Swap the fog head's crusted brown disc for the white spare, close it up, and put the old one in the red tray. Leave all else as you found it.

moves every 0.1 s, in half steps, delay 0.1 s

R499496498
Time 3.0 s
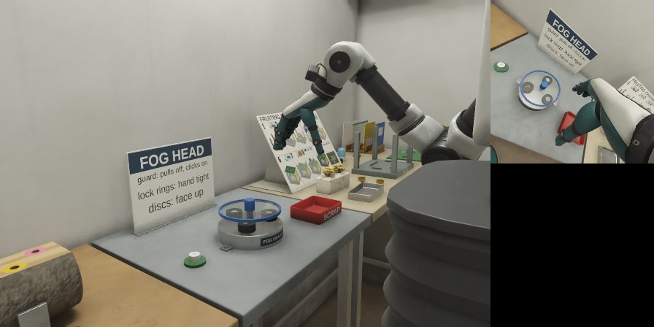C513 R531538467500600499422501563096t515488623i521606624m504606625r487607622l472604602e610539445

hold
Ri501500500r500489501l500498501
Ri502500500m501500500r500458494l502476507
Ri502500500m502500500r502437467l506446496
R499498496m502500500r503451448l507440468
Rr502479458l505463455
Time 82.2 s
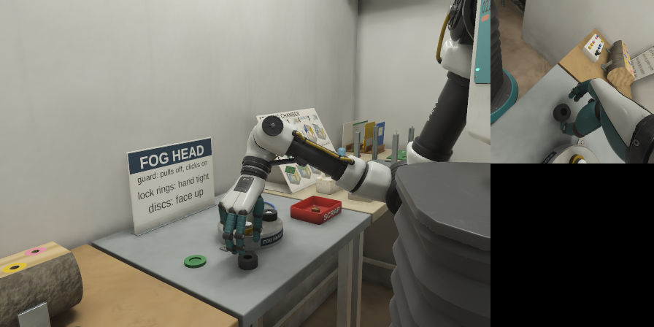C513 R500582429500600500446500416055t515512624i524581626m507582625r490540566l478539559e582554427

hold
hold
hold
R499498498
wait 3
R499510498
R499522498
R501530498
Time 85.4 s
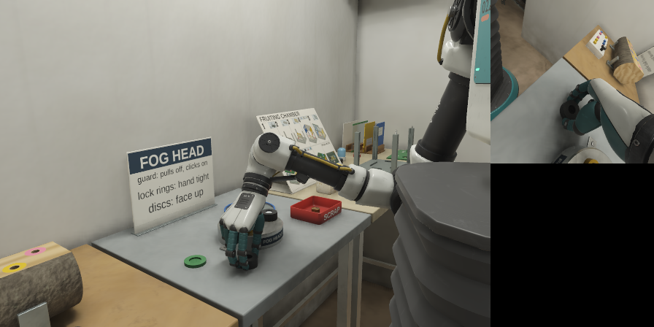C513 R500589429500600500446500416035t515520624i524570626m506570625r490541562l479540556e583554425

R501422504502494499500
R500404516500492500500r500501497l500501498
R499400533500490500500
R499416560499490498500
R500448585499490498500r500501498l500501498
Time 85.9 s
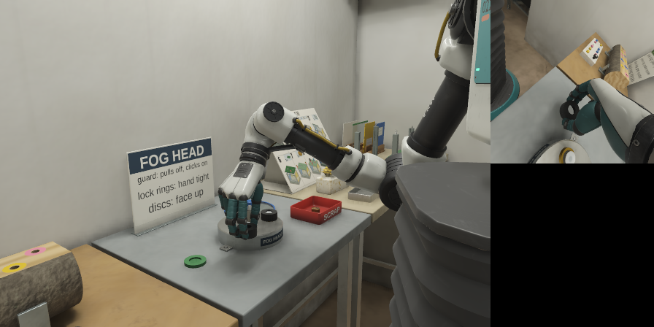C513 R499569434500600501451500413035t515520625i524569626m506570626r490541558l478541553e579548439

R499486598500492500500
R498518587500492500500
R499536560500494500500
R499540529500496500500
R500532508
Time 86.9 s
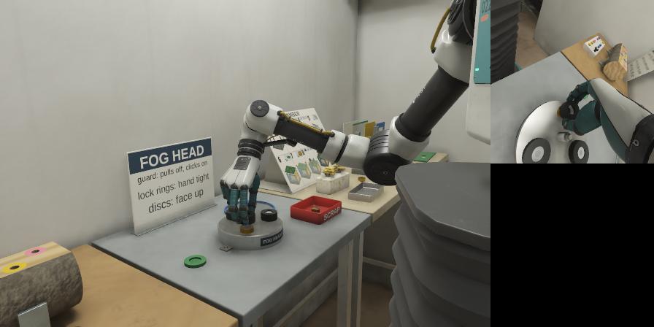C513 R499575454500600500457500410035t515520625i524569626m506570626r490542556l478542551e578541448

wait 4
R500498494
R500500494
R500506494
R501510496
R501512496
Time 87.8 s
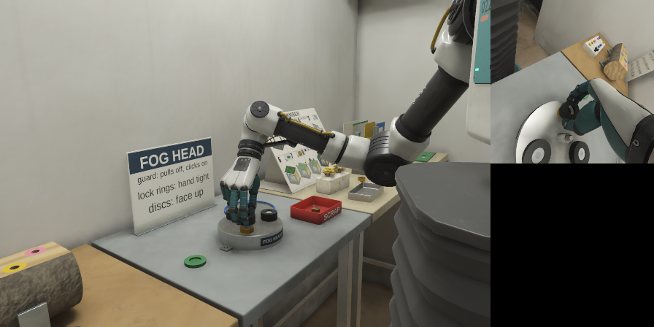C513 R499576454500600500457500410035t515520625i524569626m506570626r490542556l478542551e578542447

R501512498
R501510498
R501508498
hold
hold
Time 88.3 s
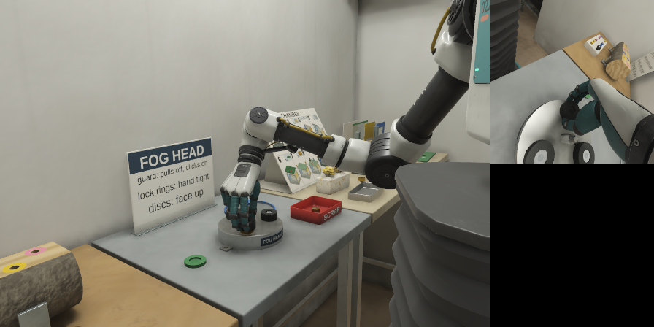C513 R499579454500600500457500410035t515520625i524569626m506570626r490542556l478542551e578543446

hold
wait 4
R500500500500514500500
R500500500500534500500
R501500502500566500500
R501500502500590500500
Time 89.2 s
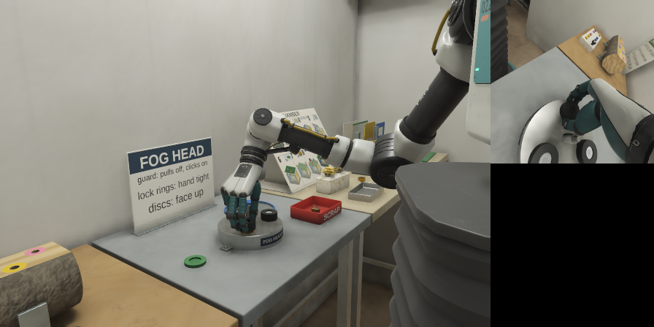C513 R499579454500600500439500420035t515520625i524569626m506570626r490542556l478542551e584543447

R502500499500604500500
R502500499502606501500
R500500500502608501500
R500498500502608499500
R502498499500610500500
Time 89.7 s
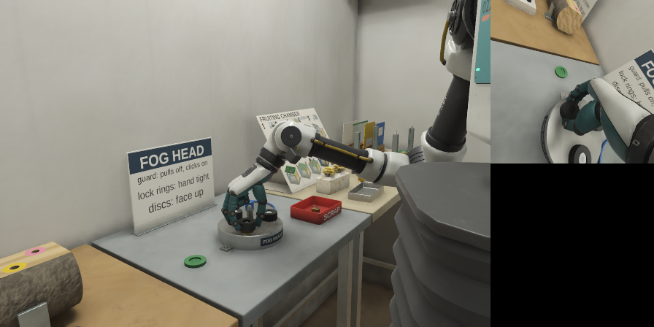C513 R499579454500600500400500496035t514521625i524569626m506571626r490542556l478542551e596551435

R502498499500608500500
R502500499502610499500
R502498499501608498500
R502498499501608498500
R502498499501600498500
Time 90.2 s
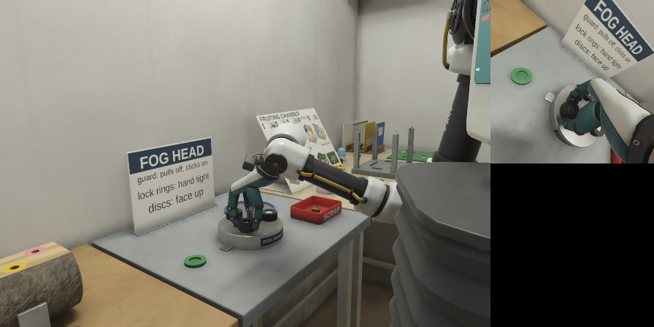C513 R499580454500600499435500576035t515521625i524570626m506570626r490542556l478542551e584559407

R501498498502568499500
R501498498502530499500
Rt503517496i498490497m500492497r500501499
Rt503518496i498489497m500491497
hold
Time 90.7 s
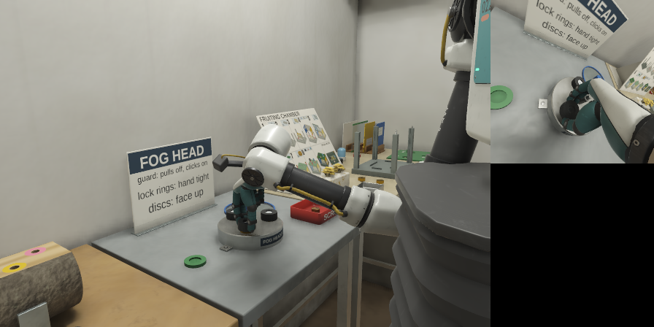C513 R499580454500600500461500592035t516520625i524570626m507570626r490543556l478542551e578558400

Rt501510499i499494499m500496499
R501498498500498500500t499500500i500500501m499500500
R501498498500486500500t500498500i500502500m500502500r500499500
R501498498500464500500t500496500i500504500m500504500
R501498498500436500500t500494500i500509499m500507500r500499502l500499501
R502496499500408500500t500497500r500499503l501497503
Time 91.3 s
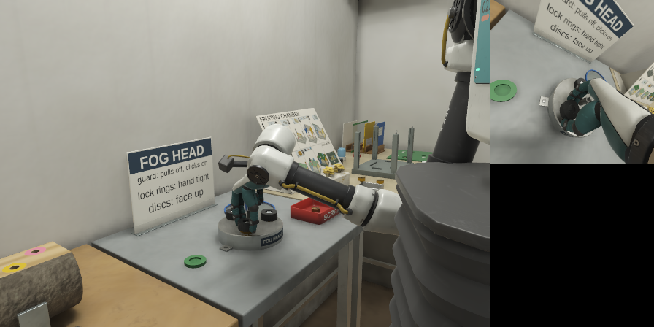C513 R499580454500600500442500581045t515516625i524575626m506575626r490542556l478541551e582559404

R502496499500392500500i499503499m500503499r500499507l501498505
R499494498500384500500t500501500
R499494496501384502500i500498500m500499500r500499504l500500502
R497494497501386502500i500499500r500500502l500500502
R499496496498386501500r500500502
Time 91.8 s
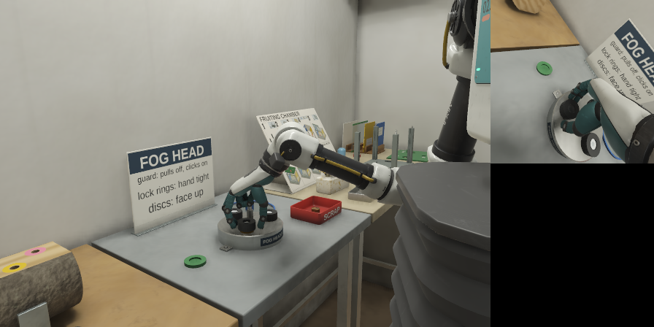C513 R499580454501600501400501501048t515515625i524578625m506578625r491540563l478539556e596553433

R498496499498386501500r500500502l500500502
R498494499498384501500
R498494499498380501500l500500502
R498494499498382501500
R498494499498416501500
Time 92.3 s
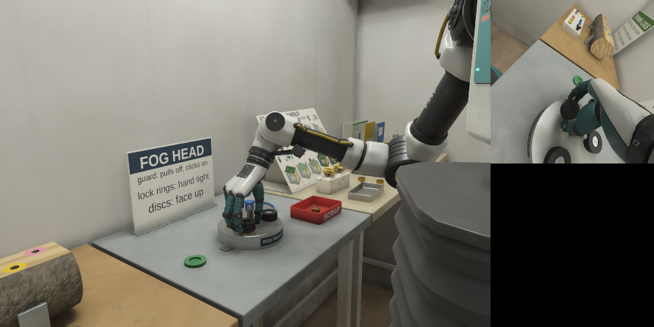C513 R499580454500600501443501418047t515515625i524578625m506577626r491540565l478539559e583543447

R499494496
R501494498500492500500
hold
R501496498500500500500r500500501
R501498498t500506500i500495500m500495500
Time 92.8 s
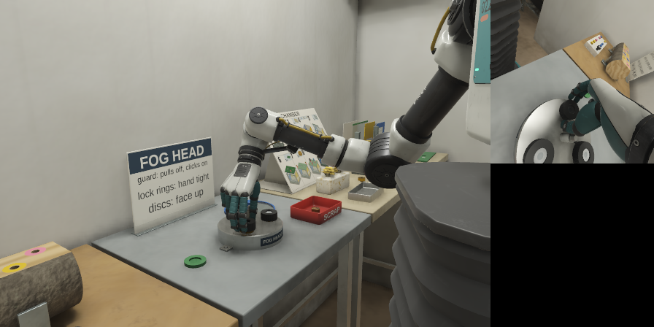C513 R499579454500600500458500409047t515515625i524578625m506577626r491540566l478539560e578542446

hold
R502498499500502500500i500495500m500495500
Rt499505500i500495500m500495500
R501496498500512500500t499501499i500501500m500499499
R501496498500532500500t500507498i500497499m500497498r500500499l501500499
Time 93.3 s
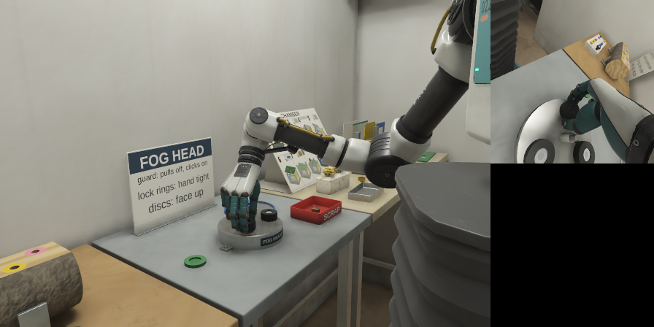C513 R499579454500600500455500410037t515520625i524573626m506572626r491540566l478539560e579542447

R502498499502560499500t501514497i499494499m500494498r500500497l501500497
R502498499502590499500t502513498
R501498498500608500500t503513498i499493499m500493499r500500497l501500497
R501498496501614502500t503514497i499492498m499492498r500500497
R501498496501612502500t503516496i499491498m499491497l500500498
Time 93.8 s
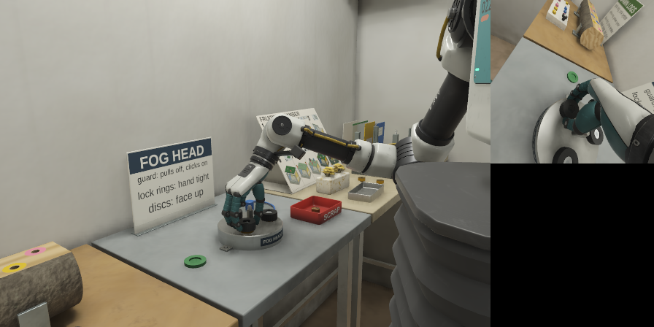C513 R499580454500600500407500463035t515522624i524572625m506572625r491540562l479539556e595547444

R501498496500612500500r499500497l500500498
R499498498500614500500l500500498
R499498498500614500500m500492498r500501497l500501498
R499498498502614499500
R499498498501616498500
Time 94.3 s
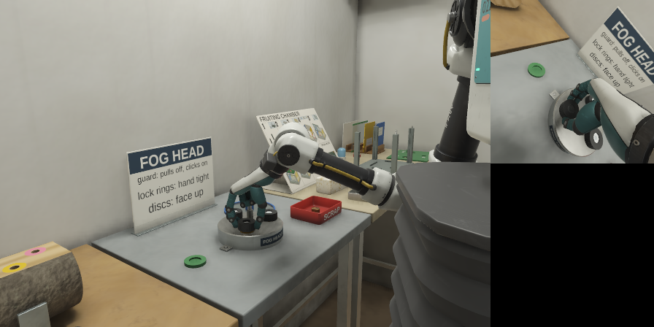C513 R499580454499600499416500554034t516522624i524572625m506571625r490541558l479540553e590558415

R499498498501618498500t501516496m500493498r500501498l500501499
R499498498501590498500
R499498498501546498500
R499498498i499493498m500494498r499501499l500501499
Rt501512498i499495499m500496499
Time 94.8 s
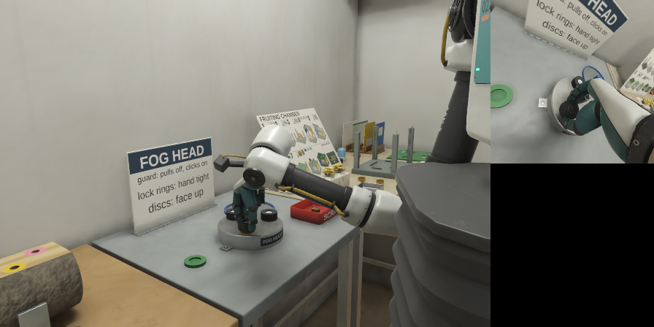C513 R499580454500600500461500592035t515521624i524571625m506570625r490542556l478541551e578558401

Rt502514497i499494499m500495499r499502499
Rt501510498i499496499m500497499r500501500
Rt500502500i500499500m500499500r500499500
R499498498500492500500t500499500i500501500m500501500
R499498498500472500500t500497500i500503500m500503500
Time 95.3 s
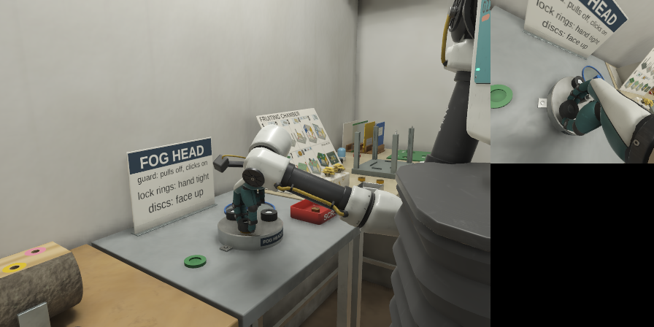C513 R499580454500600500460500592037t515520624i524572625m506571625r490542556l478542551e578558401

R501498498500444500500t500496500i500504500m500505500
R501496498500414500500
R501496498500396500500m500503500r500500502l500499501
R499496498500386500500i500501500m500502500r500499506l501498505
R499496498500386500500r500499505l500499503
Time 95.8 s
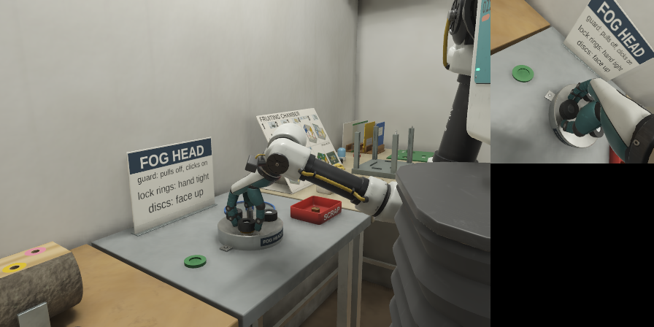C513 R499580454501600500410500544046t515516624i524576625m506577625r490541558l478541553e591558418

R499496496498386501500i500501500l501499505
R499496496498386501500r500500502l501499504
R499496496498384501500r500500502
R499496498498384501500r500500502l500500502
R499496498498382501500r500500502
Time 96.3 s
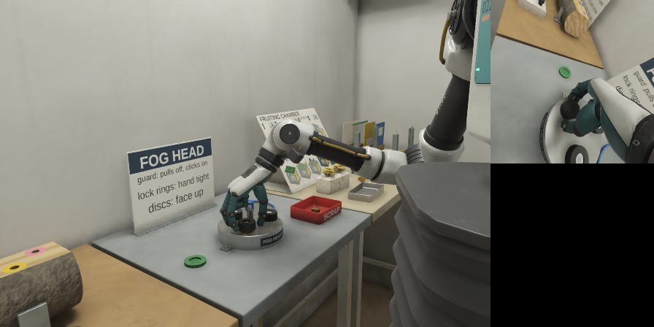C513 R499580454501600501413501451047t515516624i524577625m506577625r490540563l479539558e593546445

R498494499498380501500r500500502l500500501
R498494499498404501500r500500502
R499494496498448501500
hold
hold
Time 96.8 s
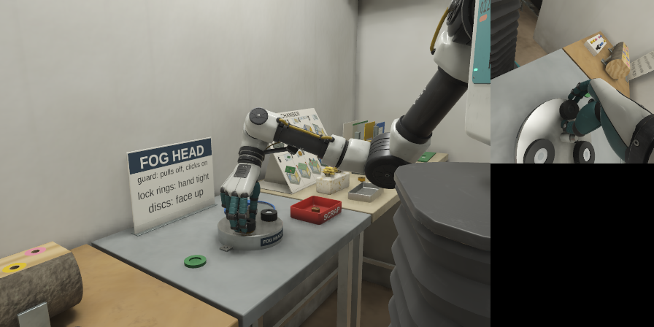C513 R499580454500600500458500409047t515516624i524577625m506577625r490540566l479539559e578542446

hold
hold
Rt500501500i500499500m500499500
Rt500505500i500496500m500495500
R498496499
R499496498500502500500t500505500i500496500m500495500
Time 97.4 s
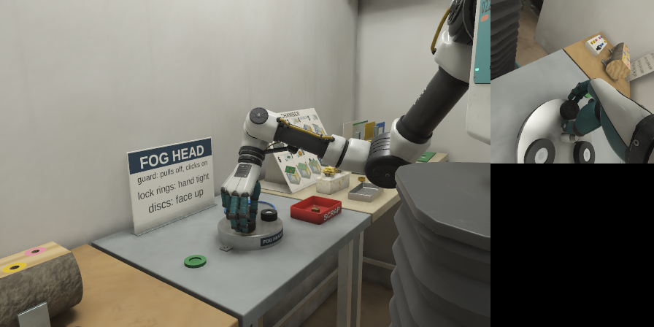C513 R499580454500600500458500409041t515519624i524575625m506574625r490540566l479539559e578542446

R499498498500506500500t500504500i500496500m500495500
R501498498500524500500t500499500i500496500m500499500
R502498499500548500500t500503499i499500500m500498499
R502498499502580499500t501511498i499498499m500496498r500500498l500500499
R502498499502602499500t501517497i499494499m500493498r500500497l501500497
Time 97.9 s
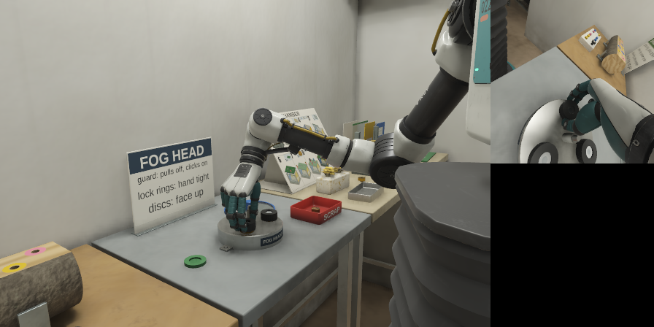C513 R499580454500600500439500421037t515520624i524573625m506572625r490540566l479539559e586543447

R501498498500612500500t501517496i499491498m500492497r500500497
R501498496501612502500m500491497r500500497l501501497
R499498496501612502500i498490498r500500497
R499498496500614500500m500491498r500500497l500500498
R498498499500614500500i499491499r500500497l500500498
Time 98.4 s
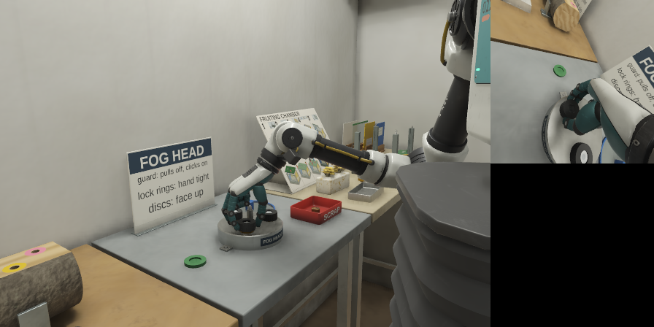C513 R499580454500600500400500501034t515522624i524572625m506571625r490540561l479540555e596554430

R499498498500614500500
R499498498501614498500t502517496r500501497l500501498
R499498498501618498500
R499498498501604498500
R499498498501566498500t502517496i498492498r500501499l500501499
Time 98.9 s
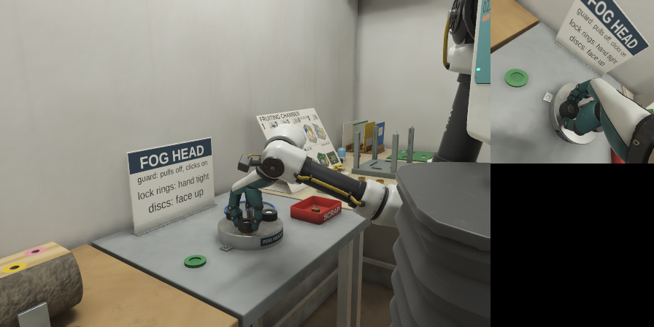C513 R499580454499600500445500583034t515522624i524571625m506571625r490541557l478541552e580559402

hold
hold
Rt503518496r499502499l500500499
Rt502515497i499494499m500494498r500501499
R499498498500498500500t500506499i500497499m500497499
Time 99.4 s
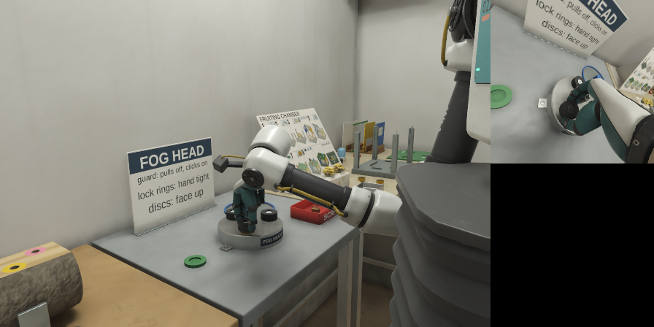C513 R499580454500600500461500592034t516521624i524571625m506570625r490543556l478542551e578558400

R499498498500496500500t499499500i500501500m500501500r500499501l500500501
R499498498500480500500t499497500i500503500m500503500r500499501
R499498498500458500500t500496500i500505500m500505500
R499498498500426500500t500496500i500505500m500506500r500499502l501498502
R499496498500402500500r500499506l500499503
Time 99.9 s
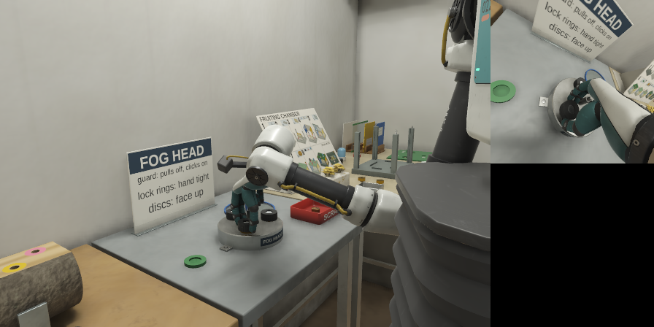C513 R499580454500600500445500583043t515517624i524575625m506575625r490542557l478542552e583559405

R501496498500388500500t500499500m500502500l501498505
R501496498500384500500l500500503
R501496498498386501500r500500502l500500503
R499496496498386501500r500500502l500500502
R499496496498386501500r500500502
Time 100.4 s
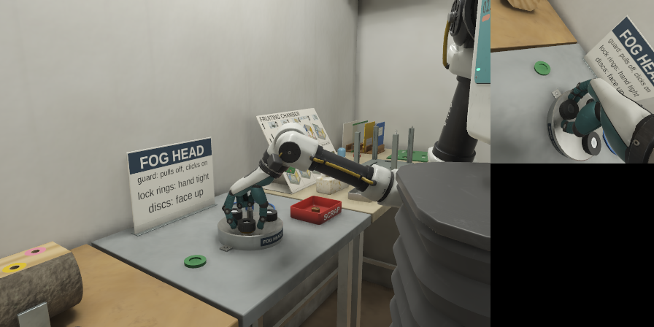C513 R499580454501600501400501506047t515516624i524578625m506578625r490541563l478540557e596552435

R499496496498384501500r500500502l501500501
R499494498498384501500l501500501
R498496499498380501500
R498494499498390501500l500499501
R499494496498430501500
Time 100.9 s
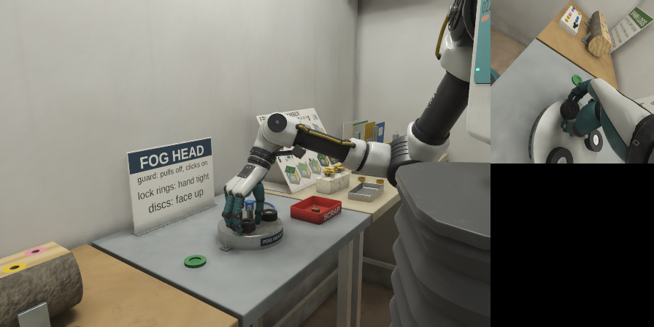C513 R499580454500600501440500420047t515516624i524578625m506578625r490541565l479540559e581543447

hold
hold
R502496499499500498500
hold
hold
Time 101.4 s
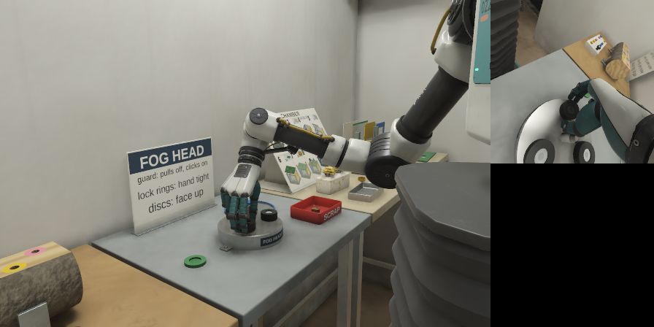C513 R499580454500600500458500409047t515516624i524578625m506578625r490541565l478539560e577542446

hold
hold
Rt500505500i500495500m500495500
hold
R501498498501502502500t500505500i500495500m500495500
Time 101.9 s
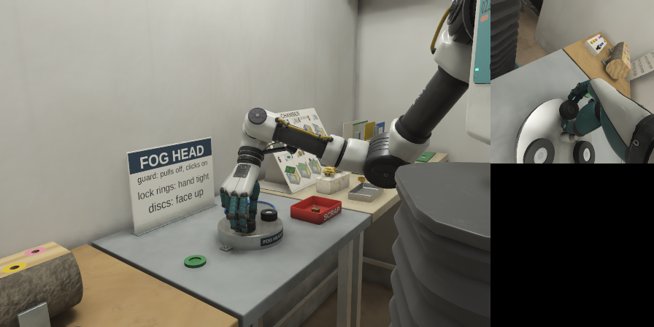C513 R499580454501600500458500409040t515519624i524574625m506574625r490541565l478539560e577542446

R501498496501506502500t500504500i500495500m500495500
R501496498502524499500t500499500i500498500m500495500
R501496498502546499500t500503499m500499499
R502498499500578500500t501511498i499497499m500496498r500500498l501501498
R502498499500602500500t502518496i498493498m500493497r500500497
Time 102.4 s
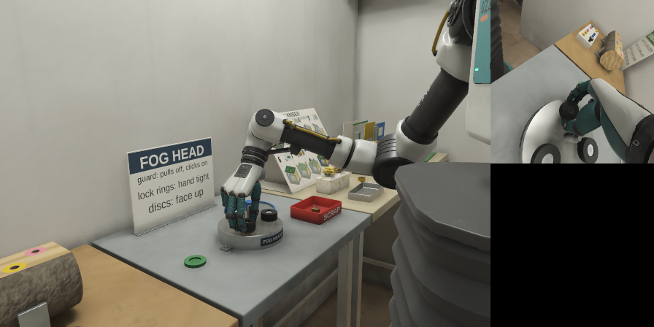C513 R499580454501600500433501426037t515520624i524572625m506572625r490541565l479539559e586544447

R501498498500612500500m500492498l501500497
R501498496501614502500t502516497i499491499m500490498r500500497l500500498
R499498496501612502500r500500497l500500498
R499498496500614500500i499491498r500500497l500500498
R499498498500612500500m499491497r500500497l501501498
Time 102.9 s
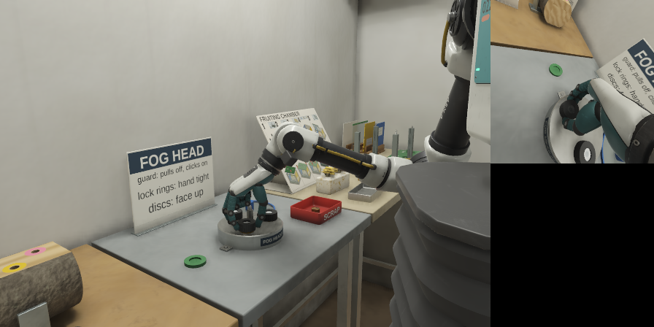C513 R499580454500600500401500511035t515521624i524571625m507571626r490541560l479540555e596554430

R499498498500614500500
R499498498501614498500r500501497l500501498
R499500498501620498500
R499498498501604498500
R499498496502564499500t501517496r499501499l500501498
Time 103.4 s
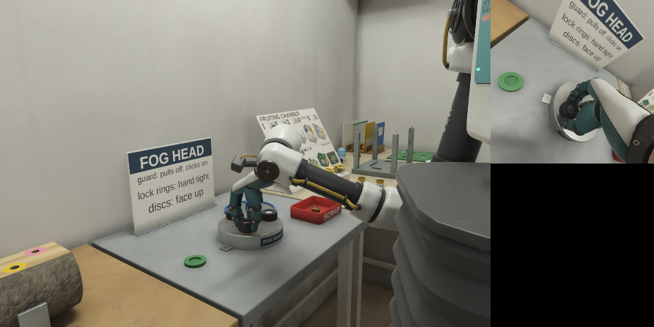C513 R499580454499600500451500587035t515521624i524571625m506571625r491541557l479541552e580559402

hold
R501498498499504498500
hold
hold
Rt502515497i499494499m500493498r500501499
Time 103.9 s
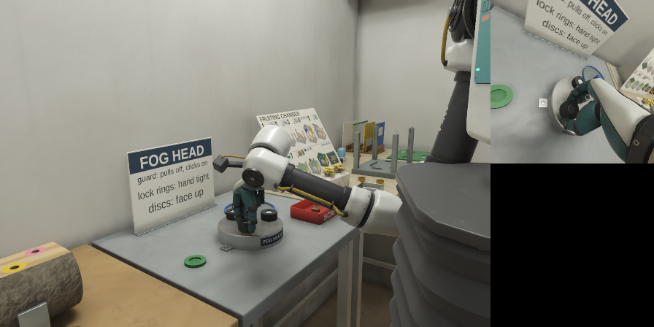C513 R499580454500600500461500592035t515521624i524571625m506571625r490542556l478542551e578558400

R499498498500494500500t501506499i500497500m500497499r500501500
R499498498500476500500t500499500i500501500m500501500r500499500
R501498498500452500500t500497500i500503500m500503500r500499500
R501498498500422500500t500496500i500505500m500505500
R500496500501398502500t499496500
R500496500501386502500t500498500m500503500r500500502l500499501
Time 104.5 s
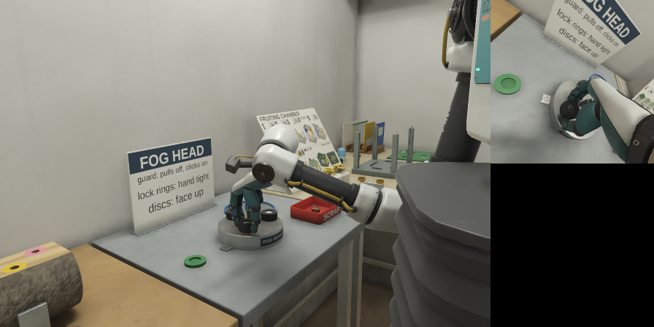C513 R499580454501600500429501571043t515518624i524575625m506575625r490542556l478542551e587559411

R499496498500386500500i500501500r500499506l501497503
R501496496500386500500i500501500r500499504l500498505
R499494496498386501500
R499496496498386501500r500500502l500500502
R498494499498384501500l500501503
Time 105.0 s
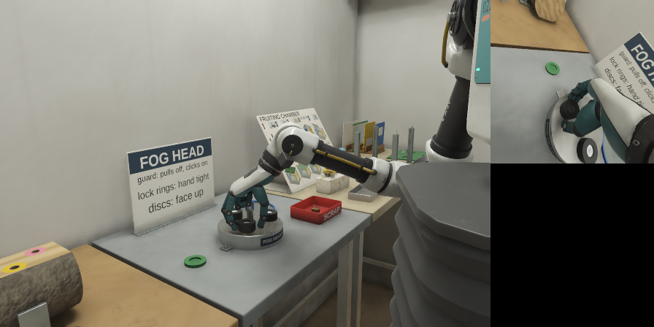C513 R499580454501600501402501483046t515516624i524577625m506577625r490541561l478539555e596549440

R498494499498382501500r500500502
R498494501498378501500r500500502l501500502
R499494498498398501500r500500502
R499494496498440501500r500500502l501500501
Rr500500502l500500501
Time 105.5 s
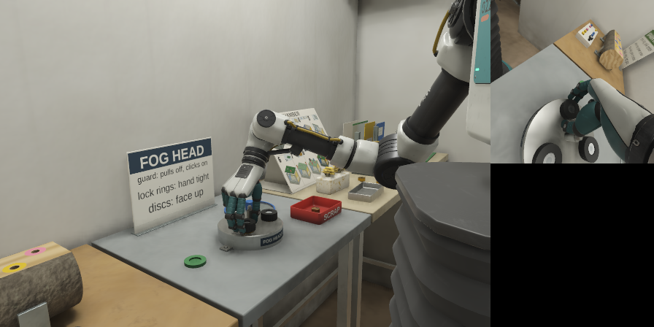C513 R499580454500600500454500411046t515516624i524577625m506577625r490541564l479540558e578543446

hold
hold
hold
hold
Rt500505500i500495500m501495500
